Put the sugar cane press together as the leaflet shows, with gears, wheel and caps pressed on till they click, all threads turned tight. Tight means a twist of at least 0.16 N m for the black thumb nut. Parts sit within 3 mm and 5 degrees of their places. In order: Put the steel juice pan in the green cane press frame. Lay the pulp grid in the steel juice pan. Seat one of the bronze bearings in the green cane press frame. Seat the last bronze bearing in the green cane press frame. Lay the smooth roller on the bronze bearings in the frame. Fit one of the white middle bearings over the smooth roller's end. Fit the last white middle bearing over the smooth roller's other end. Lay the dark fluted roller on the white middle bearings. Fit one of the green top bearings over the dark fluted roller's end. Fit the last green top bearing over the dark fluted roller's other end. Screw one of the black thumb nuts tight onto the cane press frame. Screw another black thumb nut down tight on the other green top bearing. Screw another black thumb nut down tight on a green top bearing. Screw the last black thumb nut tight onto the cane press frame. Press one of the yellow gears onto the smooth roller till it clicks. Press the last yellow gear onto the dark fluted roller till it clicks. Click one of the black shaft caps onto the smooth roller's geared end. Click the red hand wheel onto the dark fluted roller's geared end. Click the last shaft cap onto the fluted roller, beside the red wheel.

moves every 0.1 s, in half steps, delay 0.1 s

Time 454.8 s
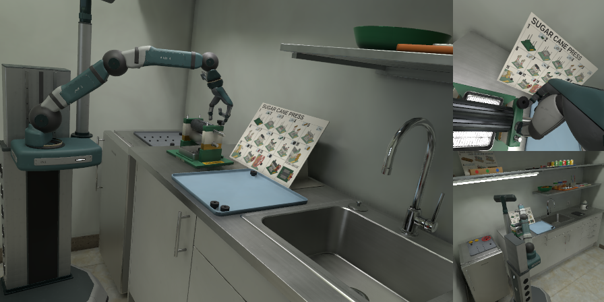C515 R498568633476597496596524515024t515521624i514577626m506543574e396523614

R484498502i501492499
R484500504
R487500507
R485498512i502493499
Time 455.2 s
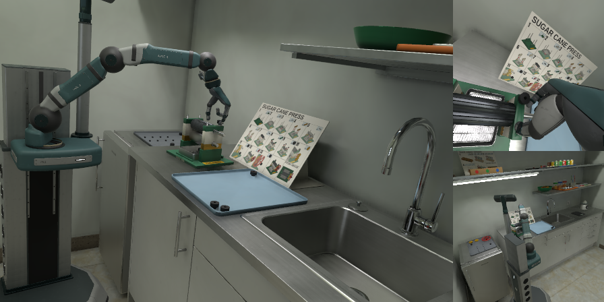C515 R495569633476597496596524515022t515521624i514573625m506543574e393520613

R487500513500498500500
R490500515500496500500i502497500
R492500519i502500500
R494502519500496502500i502504501
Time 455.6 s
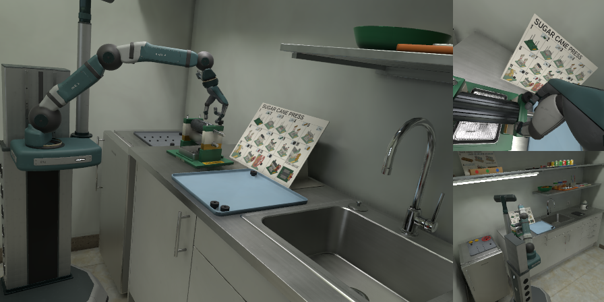C515 R493568634476597496596524516019t515521624i515566624m506543574e391518613

R498504516i501506501
R502504514500496500500i500508502
R504504514i500510502
R505504513i499512502
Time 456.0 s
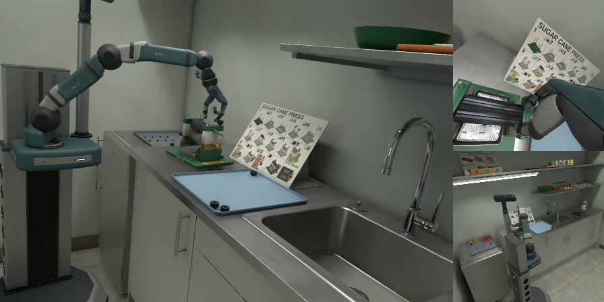C515 R492568637476597496595524518019t515521624i517566624m506543574e391518614

R509506511500498502500i499512501
R509506511i499513501
R511506509i498515501
R515506504i498516501
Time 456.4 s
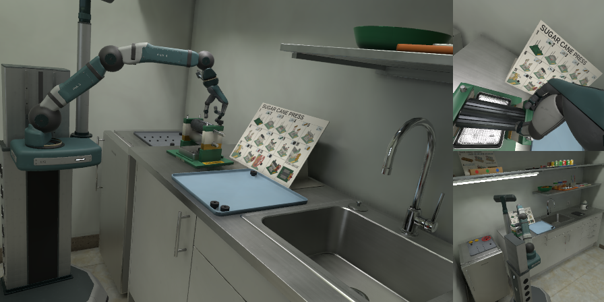C515 R493568640476597495595525519020t515521624i517569625m506543574e392519615

R516504502i497515501
R516504498500500500500
R514502497i497507500
R511500495i498502499
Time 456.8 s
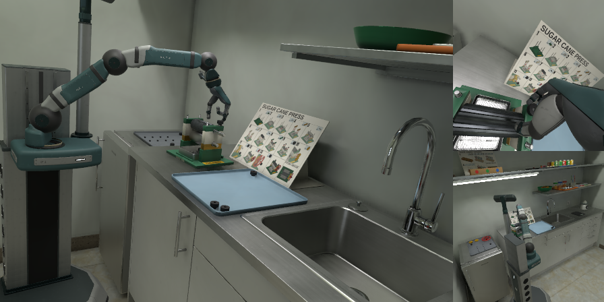C515 R496569641476597495595525519027t515521624i515582626m506543574e395522616

R511500493i499499499
R509500493500502500500i501493500
R510500495i501491500
R507500493i501492500
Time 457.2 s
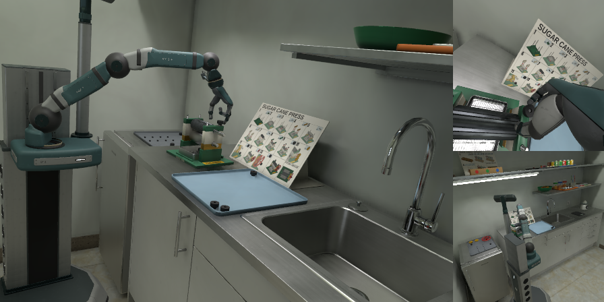C515 R498568639476597495595525518026t515521624i514580626m506543574e398525616

R507500491500502500500i501493500
R505500487i501494500
R502498486i500494499
R498498484500502500500i500494499
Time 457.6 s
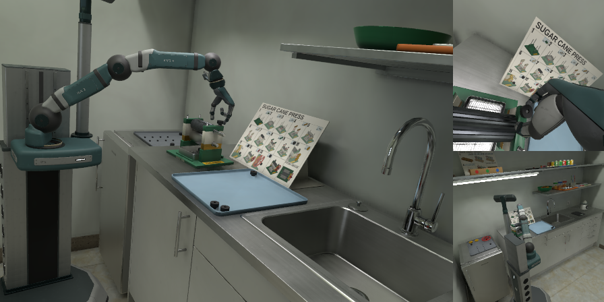C515 R500569638475597495595525517024t515521624i516575626m506543574e399527616

R496500482
R494498483500502500500i500493499
R492498485500502500500
R489500487500502500500i500492499
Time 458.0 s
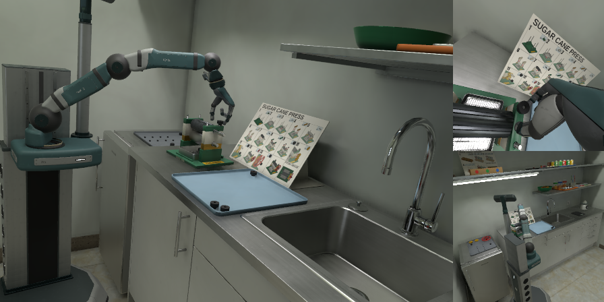C515 R500569635476597496595525516023t515521624i515576626m506543574e399526615

R487500493i500492499
R485498496i501492499
R486498498i501492499
R486500500i502491499
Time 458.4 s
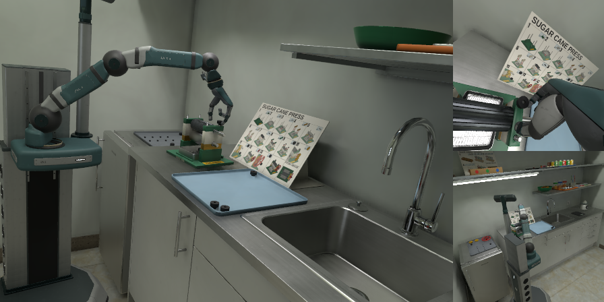C515 R498569633476597496596525515023t515521624i514574625m506543574e396523614

R484500502
R484498504
R485498508
R487500511i501498500
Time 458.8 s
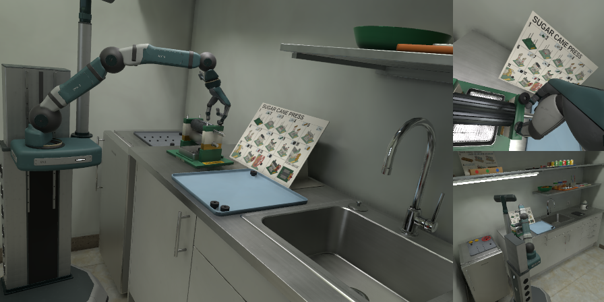C515 R495569633476597496596525515020t515521624i515569625m506543574e394520613

R489500511500498500500i501500500
R490500515i501502500
R492502517500496500500i501504501
R494502517i501506501
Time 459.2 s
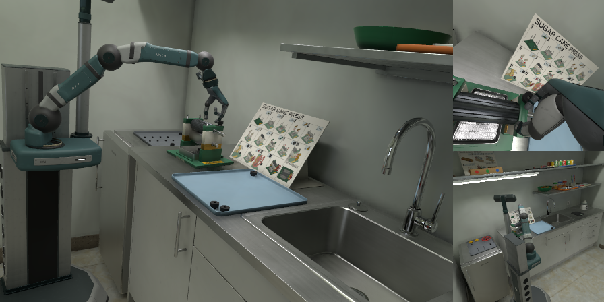C515 R493568634476597496596525516018t515521624i516566624m506543574e391518613

R498502516i500507501
R502504516500498500500i500508501
R504504514500496500500i500510502
R505504511i499511502
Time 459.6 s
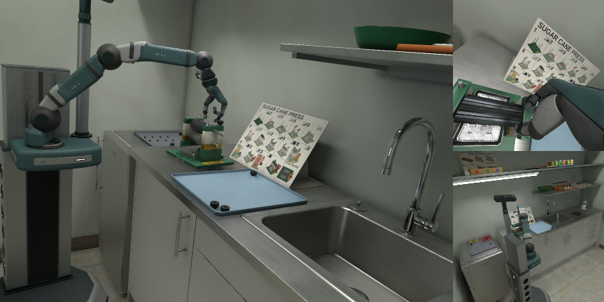C515 R492568637476597496595524518019t515521624i516566624m506543574e391518614

R507506511500498502500i499512502
R511506511i499513501
R513506509i499514501
R515506504i498515501
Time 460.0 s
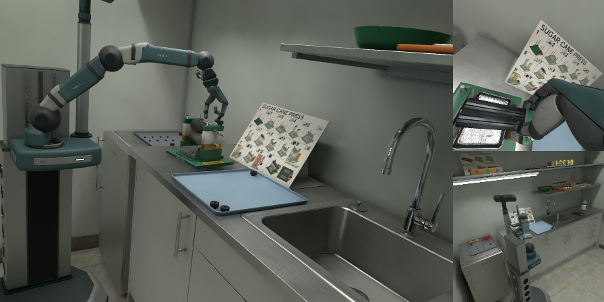C515 R493568640476597495595525519020t515521624i517568625m506543574e392519615

R514504502i497514500
R514504498500500500500i497511500
R513502495i497507500
R513500495i498503500
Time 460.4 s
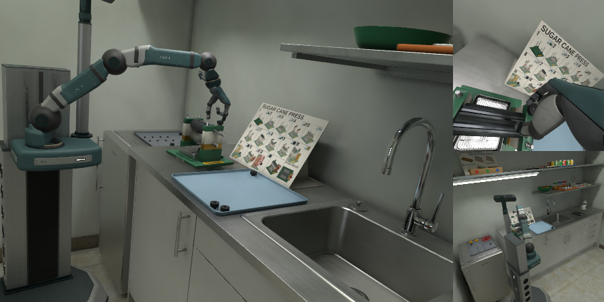C515 R496569641476597495595525519026t515521624i515580626m506543574e395522616

R513500493i498499500
R511500491500502500500i499497500
R509500491i500495500
R507500493500502500500i502493500
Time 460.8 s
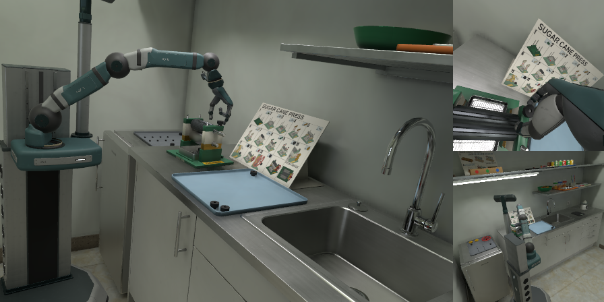C515 R498569639476597495595525518026t515521624i513581626m506543574e398525616

R507500491i502492499
R505500489500502500500i501493499
R501500488i501494499
R498498486500502500500i500494499
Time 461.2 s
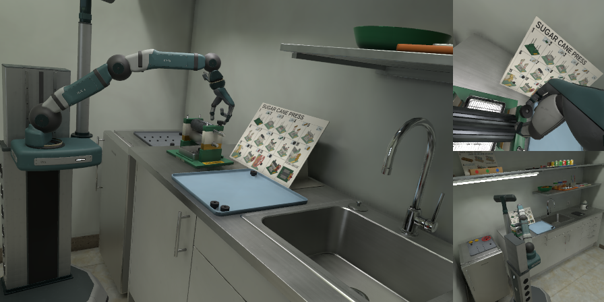C515 R500569638475597495595525517024t515521624i515575625m506543574e399527616

R496498484
R494498483500502500500i500493499
R492498483500504500500
R489498487i500492499
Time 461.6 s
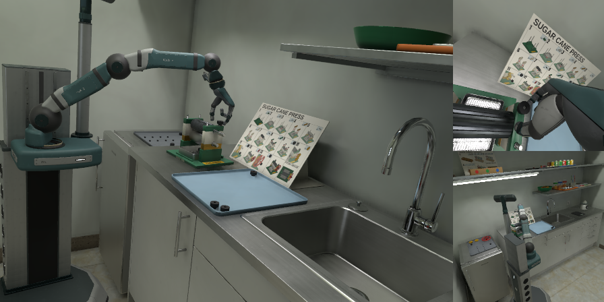C515 R500569635476597496596525516024t515521624i515576625m506543574e399526615

R487500491i500492499
R487500495i501491499
R486500498
R484498500
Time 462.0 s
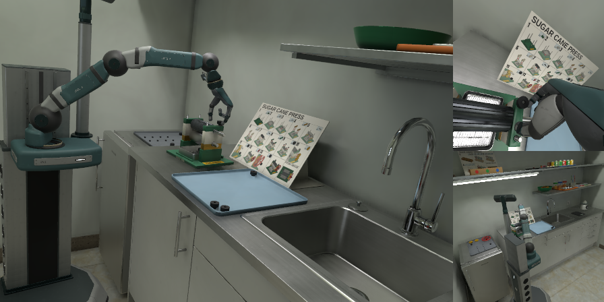C515 R498569633476597496596525515023t515521624i514574625m506543574e396523614

R484498502
R485498506
R485500510500498500500i502493500
R487500511
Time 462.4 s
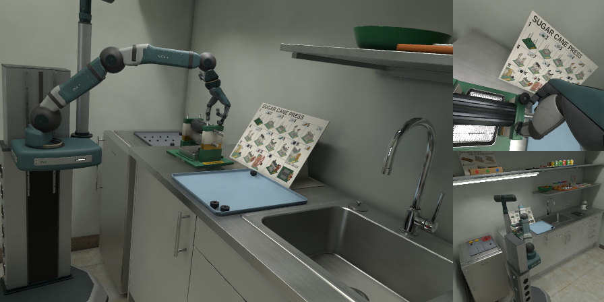C515 R495569633476597496596525515020t515521624i515569625m506543574e394520613

R487500511i502497500
R490502515500496500500i502500500
R492502517i501503500
R496502515i500506501
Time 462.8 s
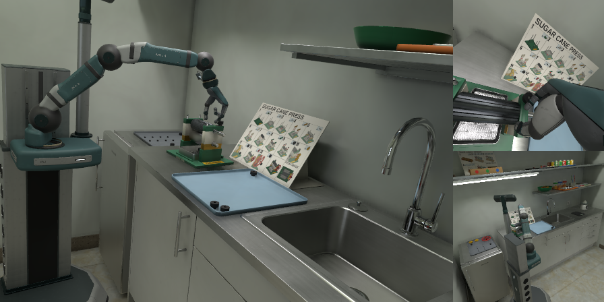C515 R493569635476597496596524516018t515521624i516565624m506543574e391518613

Ri500507501
Ri500509502
R500504502i499511502
Ri499512501
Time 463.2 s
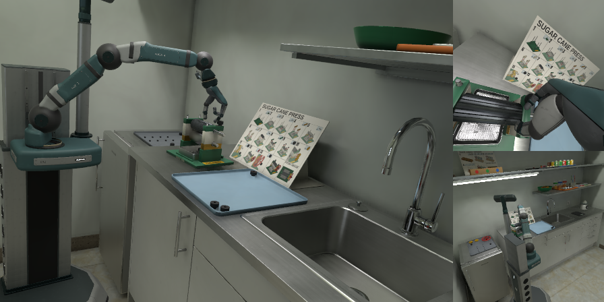C515 R492569636476597496596524517018t515521624i517566625m506543574e391518614

R502504502i499512501
Ri499513501
R505504508500498502500i499514501
R505506511i498515501
R507506513500496500500i498516501
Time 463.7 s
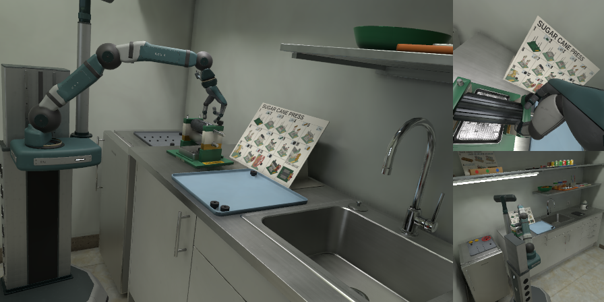C515 R492568636476597496595525517019t515521624i516567625m506544574e391518614

R509506513i498517501
R511508513i498518501
R513508511i498519501
R515508506500498502500i498520501
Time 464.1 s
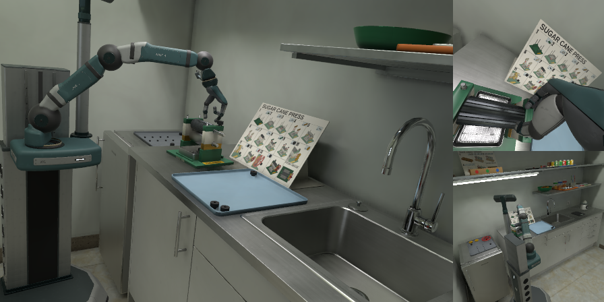C515 R492568639476597495595524519019t515521624i516568625m506544574e392519615

R517506504i498521501
R516506500i497517500
R514502497i498508499
R512500497i498500499
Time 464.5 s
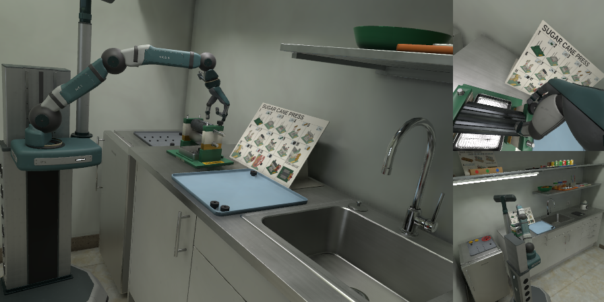C515 R495569641475597495595525520029t515521624i515586626m506544574e395522616

R512500499i501488500
R510502499i502486500
R510500497500502500500i502488500
R510498495i501493500
